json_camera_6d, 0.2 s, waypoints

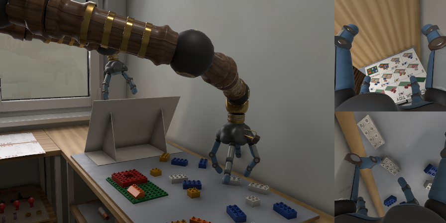R 237 213 1158, -2 98 17, -94 -8 33, 72, tips 0 -46 179, 146 0 157, 0 46 179, -144 0 159. L -256 -98 1745, 18 98 3, 59 -13 80, 195, tips 0 110 179, 110 0 179, 0 -110 179, -110 0 179. Base. Camera 469, 2 -98 -18
{"right": {"position": [0.237, 0.213, 1.158], "rotation": [-0.338, 0.157, -0.928, -0.941, -0.081, 0.329], "gripper": 0.072, "thumb": [0.000, -0.046, 0.179], "index": [0.146, 0.000, 0.157], "middle": [0.000, 0.046, 0.179], "ring": [-0.144, 0.000, 0.159]}, "left": {"position": [-0.256, -0.098, 1.745], "rotation": [-0.789, 0.128, 0.601, 0.587, -0.134, 0.799], "gripper": 0.195, "thumb": [0.000, 0.110, 0.179], "index": [0.110, 0.000, 0.179], "middle": [0.000, -0.110, 0.179], "ring": [-0.110, 0.000, 0.179]}, "base": [0.000, 0.000, 0.000]}

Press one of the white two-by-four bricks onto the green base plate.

{"right": {"position": [0.237, 0.214, 1.159], "rotation": [-0.338, 0.157, -0.928, -0.941, -0.079, 0.329], "gripper": 0.072, "thumb": [0.000, -0.046, 0.179], "index": [0.146, 0.000, 0.157], "middle": [0.000, 0.046, 0.180], "ring": [-0.146, 0.000, 0.158]}, "left": {"position": [-0.256, -0.097, 1.745], "rotation": [-0.789, 0.128, 0.601, 0.587, -0.134, 0.799], "gripper": 0.195, "thumb": [0.000, 0.110, 0.179], "index": [0.110, 0.000, 0.179], "middle": [0.000, -0.110, 0.179], "ring": [-0.110, 0.000, 0.179]}, "base": [0.000, 0.000, 0.000]}
